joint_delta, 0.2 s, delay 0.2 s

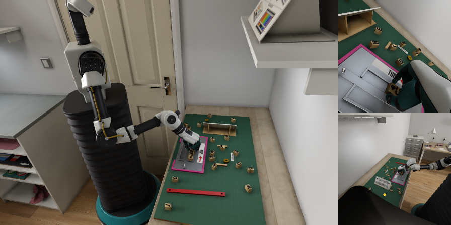R joints -7 29 107 5 -69 40, 413 -411 43, 0 -1 -100, 87 -49 0, 16, tips 16 25 124, 15 67 125, 6 45 63, -10 43 56, -22 42 51. Torso joints 459. Base. Camera 118 -1195 789, 20 83 -52, 96 -28 -9

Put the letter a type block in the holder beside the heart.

R501506510505490503501t500500500i500502500m500499508r500497509l501497506 B500500500
